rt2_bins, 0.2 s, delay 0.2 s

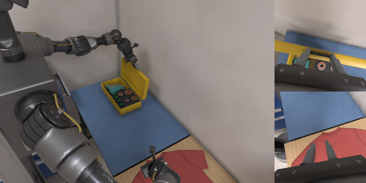R 435 -276 156, 24 57 -79, 97 -17 17, 30. L 741 386 263, 43 0 -90, 0 -100 0, 60. Base. Camera 88 -672 1072, 41 64 -65, 85 -52 3

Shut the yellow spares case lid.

0 128 128 128 128 128 128 185 114 128 128 127 123 129 126 128 128 128
